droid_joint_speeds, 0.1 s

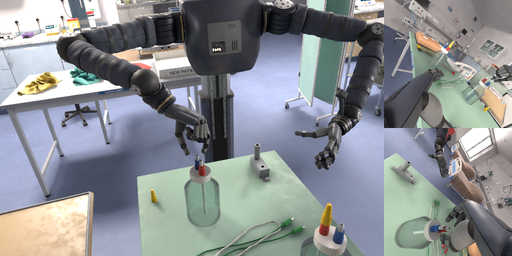R joints 92 61 -104 110 100 -34 -44, 531 -179 228, 33 2 -94, 17 98 8, 16, tips 14 25 124, 16 68 125, 7 44 66, -10 41 59, -22 40 53. L joints 64 65 -114 100 48 32 93, 463 170 141, -7 -96 -26, -100 7 0, 96, tips 15 30 112, 21 -124 112, 4 -124 114, -13 -125 110, -29 -120 89. Torso joints 770. Base. Camera 1173 -233 652, -87 7 -48, 12 99 -8

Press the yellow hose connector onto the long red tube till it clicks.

[0.12, 0.64, -0.04, 0.34, -0.16, -0.25, 0.33, 0.79, 0.000, 0.000, 0.000, -0.007, -0.010, 0.002, 0.000, -0.006, 0.024, 0.000, 0.000, 0.000, 0.000, 0.000, 0.000, 0.02, 0.01, 0.00, 0.02, 0.00, -0.02, 0.01, 0.00, 0.000, 0.000, 0.000, 0.000, 0.000, 0.000, 0.000, 0.000, 0.000, 0.000, 0.000, 0.000, 0.000, 0.000, 0.000, -0.008, 0.000, 0.000, 0.00]
